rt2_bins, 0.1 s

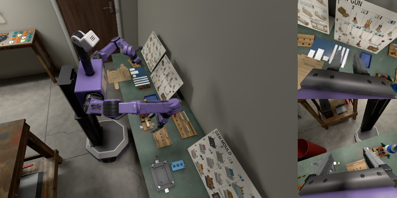R 429 -400 305, -56 0 -83, 1 100 0, 94. L 449 203 304, 54 17 -82, 30 -96 0, 37. Base. Camera 296 -880 1171, 13 61 -78, 99 -16 4

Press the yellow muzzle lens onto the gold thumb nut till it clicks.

1 128 128 128 128 128 128 0 128 128 128 128 128 128 156 128 128 128
